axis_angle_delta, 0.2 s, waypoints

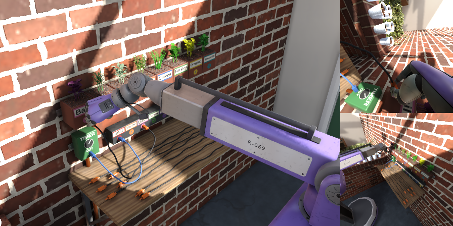R 781 190 265, 71 -5 -70, 7 100 0, 0, tips 15 38 121, 16 62 122, 7 32 70, -8 29 64, -17 31 56. Base. Camera -41 696 878, 58 -62 -53, -73 -68 0

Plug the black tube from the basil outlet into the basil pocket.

position: 0.1 -0.1 0.0; rotation: 0.06 0.88 -0.48 4.7; gripper: 0.0; thumb: 0.0 1.4 -0.6; index: 0.2 -1.5 -0.4; middle: 0.0 0.1 0.0; ring: 0.0 0.0 -0.1; little: 0.1 -0.1 0.2
base: 0.0 0.0 0.0
